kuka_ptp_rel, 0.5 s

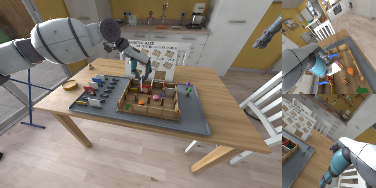R joints 128 67 -56 113 -102 95 -138, 693 -350 368, 0 0 -100, 100 0 0, 119, tips 21 -14 152, 30 130 154, 6 130 155. L joints 126 53 -81 108 108 -61 -24, 708 111 184, 1 -6 -100, -26 96 -6, 0, tips 21 -49 152, 30 -69 154, 5 -70 153. Torso joints 272. Base. Head 12 42. Camera 262 17 477, 73 15 -67, 21 -98 0

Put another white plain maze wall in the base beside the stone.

R: PTP_REL {A1 0.18, A2 -0.09, A3 0.06, A4 0.03, A5 0.04, A6 0.19, A7 0.07}
L: PTP_REL {A1 -1.57, A2 -7.57, A3 0.88, A4 -6.67, A5 5.51, A6 -3.91, A7 -13.00}
SET_torso({t1 -1.0})
